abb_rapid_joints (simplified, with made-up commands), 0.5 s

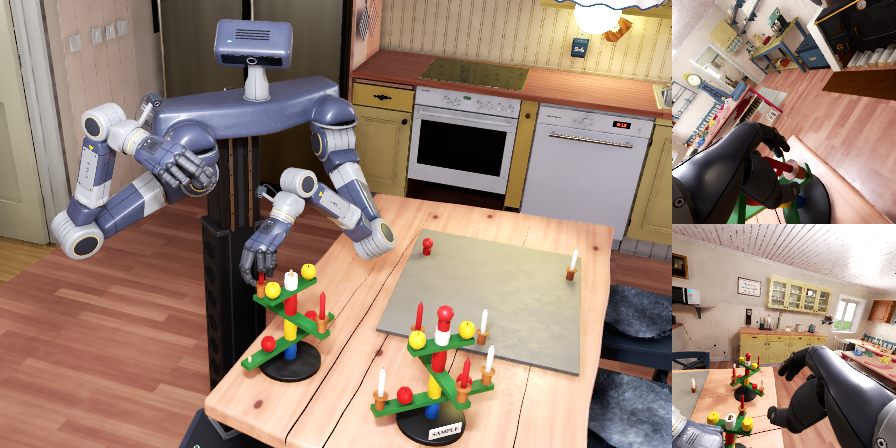R joints 89 76 -19 112 112 -91 33, 339 -303 473, 35 58 -74, 91 0 42, 46, tips 15 16 125, 23 77 126, 6 78 126, -10 40 66, -21 39 59. L joints -9 52 -53 110 39 -90 9, 320 -160 194, 13 -7 -99, -23 97 -10, 44, tips 15 -17 124, 24 -77 125, 7 -76 125, -10 -40 66, -21 -39 59. Torso joints 692. Base. Camera 1534 -850 1063, -71 53 -46, 58 81 4
T_ROB_R: MoveAbsJ [88.6,75.9,-18.5,111.5,111.9,-90.6,32.7], v10, fine, tool0;
T_ROB_R: g_MoveTo 46.1;
T_ROB_R: Set_thumb [15.1,16.4,124.7];
T_ROB_R: Set_index [23.4,77.3,125.6];
T_ROB_R: Set_middle [6.2,77.7,125.7];
T_ROB_R: Set_ring [-9.8,40.3,65.9];
T_ROB_R: Set_little [-21.2,38.9,59.3];
T_ROB_L: MoveAbsJ [-9.4,51.6,-53.4,109.8,39.5,-90.1,8.7], v10, fine, tool0;
T_ROB_L: g_MoveTo 44.2;
T_ROB_L: Set_thumb [15.1,-17.3,124.5];
T_ROB_L: Set_index [24.1,-76.6,125.1];
T_ROB_L: Set_middle [6.5,-76.5,125.2];
T_ROB_L: Set_ring [-9.7,-39.9,65.8];
T_ROB_L: Set_little [-21.5,-38.9,59.5];
Set_torso [691.5];
Set_base [0.0,0.0,0.0];

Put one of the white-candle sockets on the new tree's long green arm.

T_ROB_R: MoveAbsJ [88.6,76.0,-18.5,111.5,112.0,-90.6,32.8], v10, fine, tool0;
T_ROB_R: g_MoveTo 46.2;
T_ROB_R: Set_thumb [15.2,16.2,124.7];
T_ROB_R: Set_middle [6.2,77.3,125.7];
T_ROB_R: Set_ring [-9.9,40.8,65.4];
T_ROB_R: Set_little [-21.0,39.6,58.5];
T_ROB_L: MoveAbsJ [-8.1,66.0,-41.6,105.8,53.2,-100.3,7.6], v300, fine, tool0;
T_ROB_L: g_MoveTo 44.9;
T_ROB_L: Set_thumb [15.2,-16.8,124.5];
T_ROB_L: Set_index [24.0,-76.9,125.0];
T_ROB_L: Set_middle [6.5,-76.7,125.2];
T_ROB_L: Set_ring [-9.7,-40.0,65.7];
T_ROB_L: Set_little [-21.3,-38.9,59.5];
Set_base [-0.3,0.1,0.0];
